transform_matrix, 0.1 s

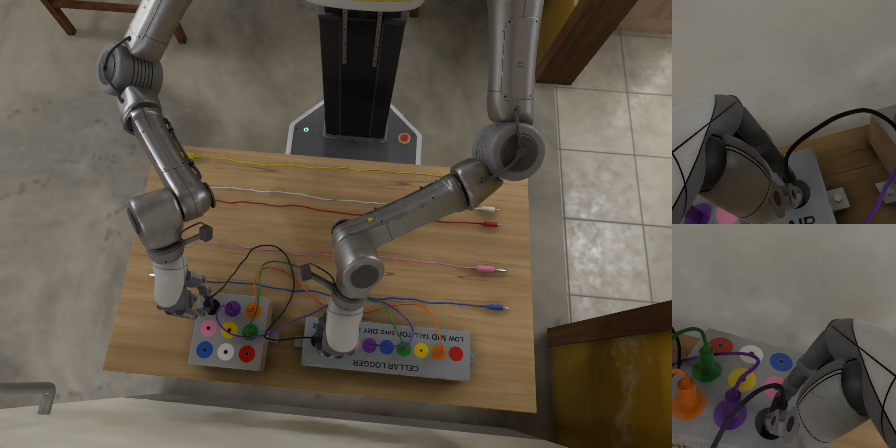R 717 -258 98, 6 32 -94, 99 -17 1, 0, tips 17 39 134, 17 62 135, 7 47 74, -10 43 65. L 763 -20 71, 6 -32 -94, -98 -17 0, 0, tips 17 -40 133, 17 -61 135, 7 -47 74, -11 -44 65. Base. Camera 829 27 1045, -31 -4 -95, -10 99 -1
right matrix: 0.154 0.986 0.062 0.717 0.932 -0.166 0.321 -0.258 0.327 0.008 -0.945 0.098; gripper: 0.000; thumb: 0.017 0.039 0.134; index: 0.017 0.062 0.135; middle: 0.007 0.047 0.074; ring: -0.010 0.043 0.065
left matrix: 0.162 -0.985 0.060 0.763 -0.930 -0.173 -0.323 -0.020 0.329 -0.003 -0.944 0.071; gripper: 0.000; thumb: 0.017 -0.040 0.133; index: 0.017 -0.061 0.135; middle: 0.007 -0.047 0.074; ring: -0.011 -0.044 0.065
base: 0.000 0.000 0.000

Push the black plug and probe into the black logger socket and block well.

right matrix: 0.158 0.986 0.055 0.715 0.933 -0.167 0.320 -0.258 0.324 0.001 -0.946 0.080; gripper: 0.001; thumb: 0.021 0.076 0.114; index: 0.025 0.025 0.114; middle: 0.007 0.047 0.071; ring: -0.010 0.044 0.062
left matrix: 0.165 -0.985 0.053 0.761 -0.931 -0.173 -0.320 -0.019 0.325 0.004 -0.946 0.057; thumb: 0.022 -0.076 0.114; index: 0.026 -0.023 0.112; middle: 0.007 -0.047 0.071; ring: -0.011 -0.045 0.062
